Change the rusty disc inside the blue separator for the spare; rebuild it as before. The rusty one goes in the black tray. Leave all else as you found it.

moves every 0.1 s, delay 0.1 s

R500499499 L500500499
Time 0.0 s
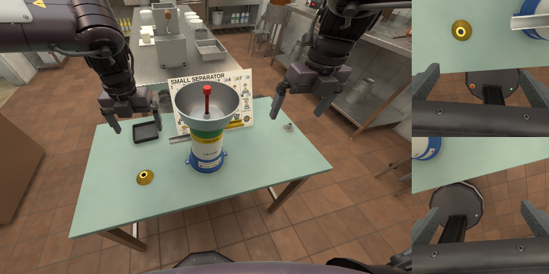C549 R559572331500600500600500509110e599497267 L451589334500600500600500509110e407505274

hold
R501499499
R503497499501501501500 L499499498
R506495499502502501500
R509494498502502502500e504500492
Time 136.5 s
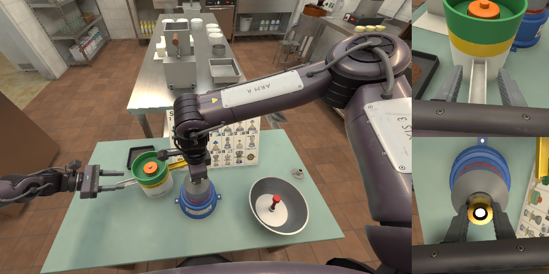C549 R493630316500600500485500599031e562533311 L421650323582550529534500406048e372559242

R500499498500558501500e498500500
R500499498500557501500
R500499498500555500510e500507502
R500499499500543501509
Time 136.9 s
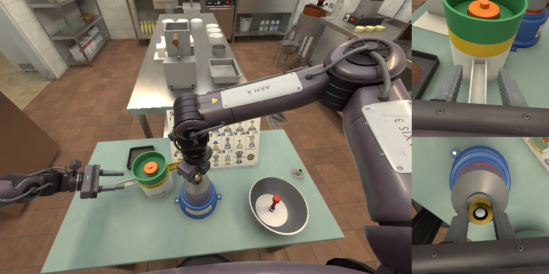C549 R493630316501600500574500568031e562535312 L421650323582550529534500406048e372559242

R500499499500525501500e499501500
R500499499500504500500
R500499499500485500500
R502499499500465500500
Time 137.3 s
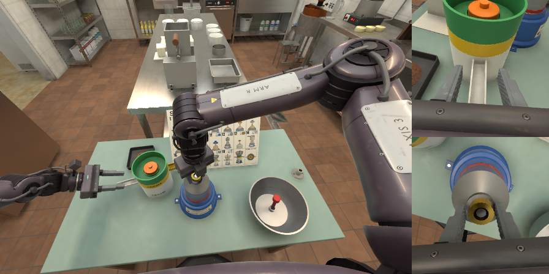C549 R493630316501600500581500559040e561534312 L421649324582550529534500406048e372559242

R502499499500449501500
R501499499500443501500e495486496
R502499499500442500500
R501499499500442500500
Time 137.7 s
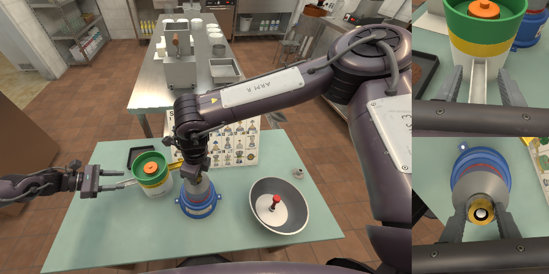C549 R493630316500600500511500599040e560529310 L421649324582550529534500406048e372559242

R501500499500443500500e491485495
R501500499500442500500
R501499499501442500500
R501499499500442500500e491485493
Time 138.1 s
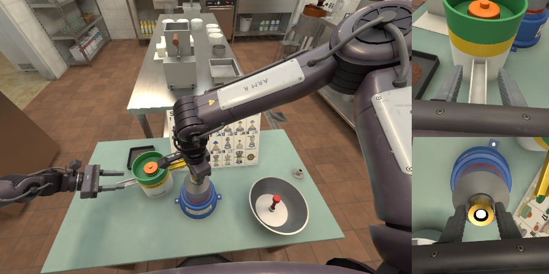C549 R493630316500600500431500572040e557522308 L421650324582550529534500406048e372559242

R502499499500442500500
R501499499500442500500e489485492
R501499499500443501500
R501500499500442501500e487485490
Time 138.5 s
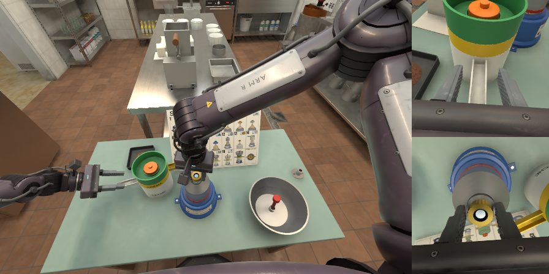C549 R493630316500600500400500492040e553515304 L421649324582550529534500406048e372559242

R501500499500442500500
R501499499500442500500
R501499499500442500500
R501499499500442500500e493495495
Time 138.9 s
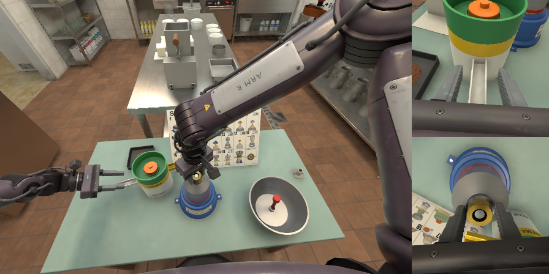C549 R493630316501600500443500418040e548509300 L421649324582550529534500406048e372559242

R501499499500443501500e500501501
R502499499500443501500e501502502
R502500499500442500500e498501500
R501500499500442500500e498502501
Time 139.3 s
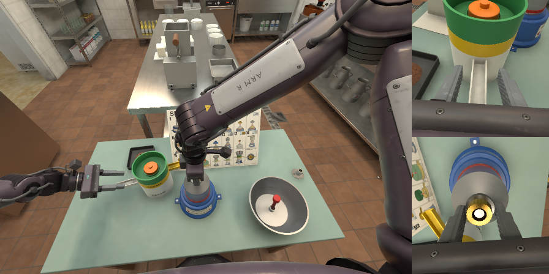C549 R493630316500600500516500401040e548509299 L421649324582550529534500406048e372559242

R500499499500442500500e497500500
R501499499500442500500e496499499
R501499499500445500481
R501499499500458500500
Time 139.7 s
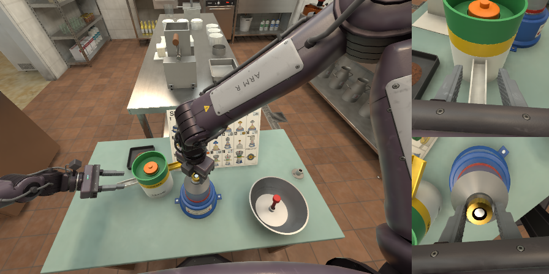C549 R493630316500600500587500450040e547508299 L421650324582550529534500406048e372559242

R502500499500473500500
R501500499500487500500
hold
hold
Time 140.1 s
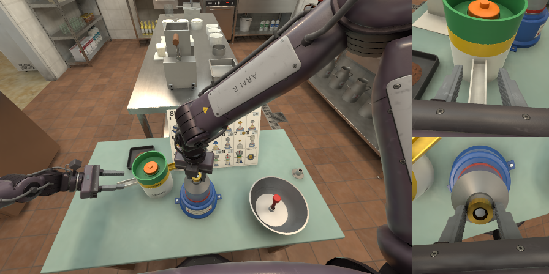C549 R493630316500600500599500483040e545506297 L421649324582550529534500406048e372559243

R502499499
hold
hold
hold
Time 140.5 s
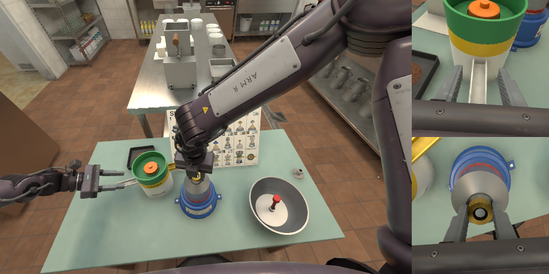C549 R493630316500600500598500482032e545506297 L421650324582550529534500406048e372559242

R501499499500509500500
R501499499500520500500
R501499499500536500500
R502499499500550500500
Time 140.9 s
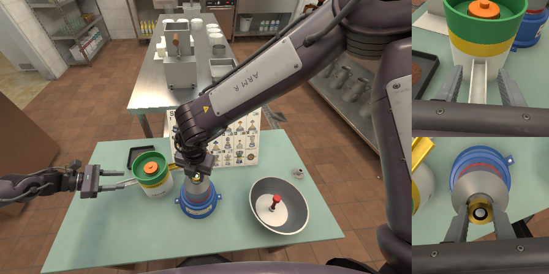C549 R493630316500600500592500462031e546507298 L421649324582550529534500406048e372559242

R502499499500556500500
R502499499500558500500
R502499499500558500500
R502499498500558500500e508515509
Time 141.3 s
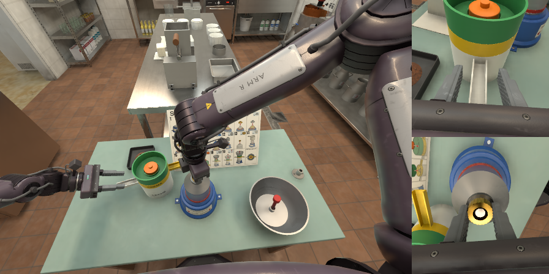C549 R493630316500600500532500405031e552513303 L421650324582550529534500406048e372559242

R502499498500558500500
R502499498500558500500
R502499498500558500500
R502499497500558500500e505514507
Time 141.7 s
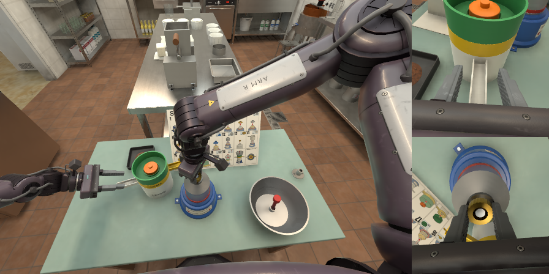C549 R493630316500600500447500415031e556520306 L421649323582550529534500406048e372559242

R502499497500558500500
R502499497500558500500
R502499497500558500500
R502499497500557500500e502513504
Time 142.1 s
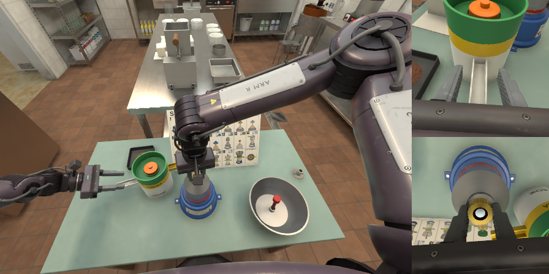C549 R493630316500600500401500488031e560527309 L421650323582550529534500406048e372559242

R501499497500557500500
R501499497500558500500
R501499497500558500500e499507502
R500499497500558500500e498502501
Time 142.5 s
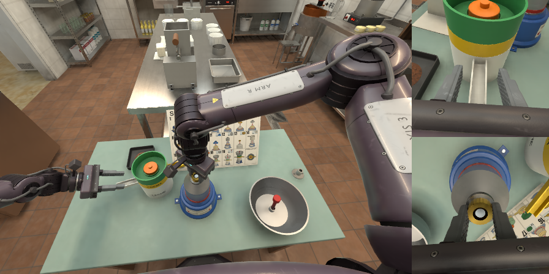C549 R493630316500600500436500577031e562533311 L421649323582550529534500406048e372559242

R500499497500558500500e498502501
R500499497500557500500e497500500
R500499497500557500500e497499500
R500499498500558500500e497499500
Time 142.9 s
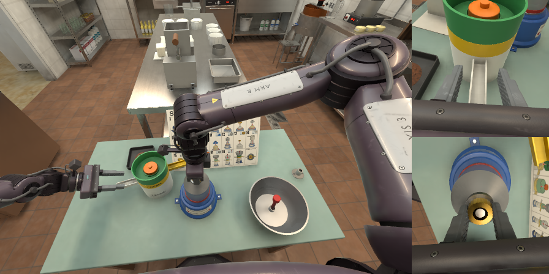C549 R493630316500600500518500598031e562533311 L421649323582550529534500406048e372559242

R500499498500558500500
R500499498500555500510e501511503
R500499499500543500500e500506502
R500499499500526500500e497494499
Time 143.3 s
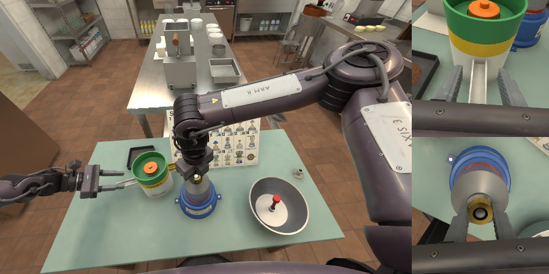C549 R493631316500600500582500557031e562536312 L421650324582550529534500406048e372559242

R500499499500504500500
R501499499500484500500
R501499499500465501500e496490497
R502500499500450500500
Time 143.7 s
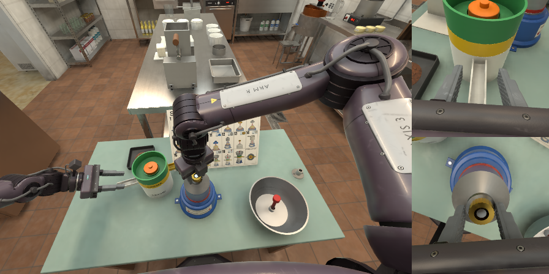C549 R493630316500600500570500572041e561532311 L421649324582550529534500406048e372559242

R502499499500443500500
R501499499500442500500
R501499499500442500500
R501499499500442500500
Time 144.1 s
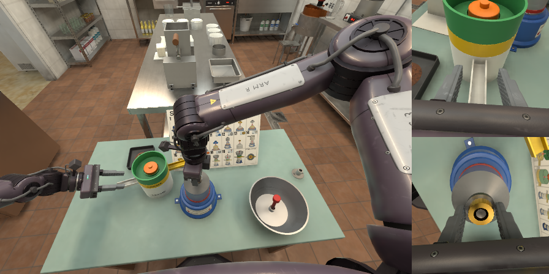C549 R493630316500600500490500599041e559526310 L421649324582550529534500406048e372559242

R501500499500442500500e492486495
R501500499500442500500
R501499499500442500500e490485493
R501499499500442501500
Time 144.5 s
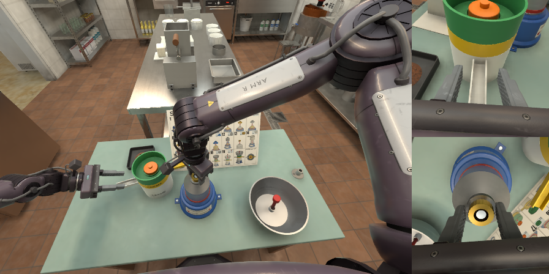C549 R493631316501600500416500555041e556520307 L421650324582550529534500406048e372559242

R501499499500442501500e490485492
R501499499500442500500
R501499499500443500500
R501500499500443500500e487486490
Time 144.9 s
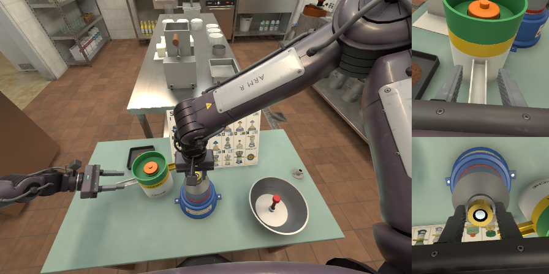C549 R493631316500600500405500470041e552514303 L421650324582550529534500406048e372559243

R501499499500442500500
R501499499500442500500
R501499499500442501500e497498498
R501499499500442501500e503504503
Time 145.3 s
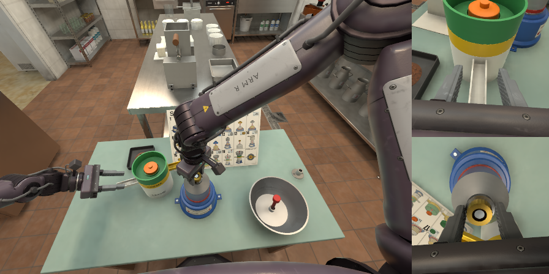C549 R493630316500600500463500407041e548509300 L421650324582550529534500406048e372559243

R502500499500443500500e499501500
R502500499500442500500e497500500
R501499499500442500500e498501501
R500499499500442500500e498501500
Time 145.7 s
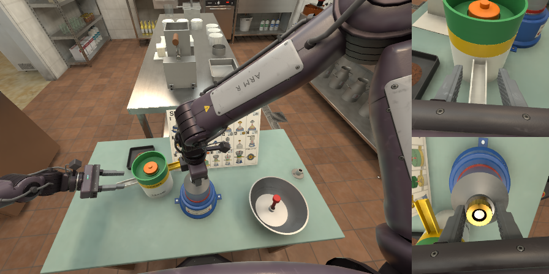C549 R493630316500600500548500412041e548509300 L421650324582550529534500406048e372559242

R501500499500442500500e499502501
R501499499500445500480
R501499499500458500500
R501499499500473500500
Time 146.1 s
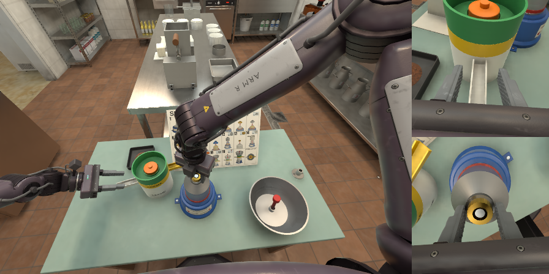C549 R493630316500600500596500471041e546507298 L421649324582550529534500406048e372559242

R501500499500487500500
hold
hold
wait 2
R501500499500509500500
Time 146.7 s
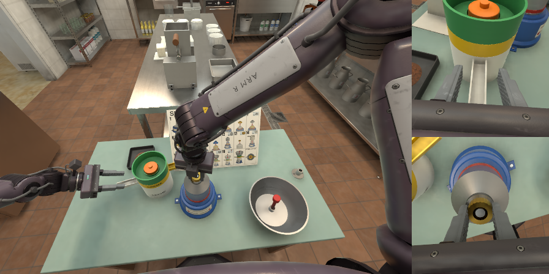C549 R493630316500600500599500483031e545507297 L421649324582550529534500406048e372559243

R501500499500520500500
R501500499500536500500
R502500499500550500500
R502500499500557500500
